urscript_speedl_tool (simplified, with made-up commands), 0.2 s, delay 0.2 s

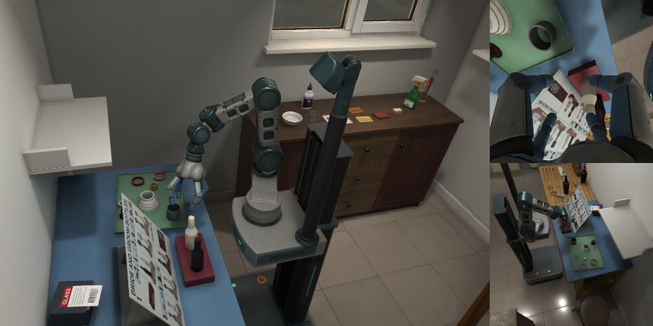R -137 1033 1119, -13 91 -39, 57 -25 -79, 90, tips 0 -55 157, 54 0 157, 0 54 158, -55 0 158. Base. Camera 1211, 5 60 80, 100 -8 0

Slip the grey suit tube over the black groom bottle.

speedl(in_tool([-0.004, -0.061, 0.020, 0.19, 0.16, 0.67]), a=5)
rq_move(120)
set_thumb([0.000, -0.007, 0.003])
set_index([0.008, 0.000, 0.002])
set_middle([0.000, 0.008, 0.002])
set_ring([-0.009, 0.000, 0.002])
set_base([0.000, 0.000, 0.00])
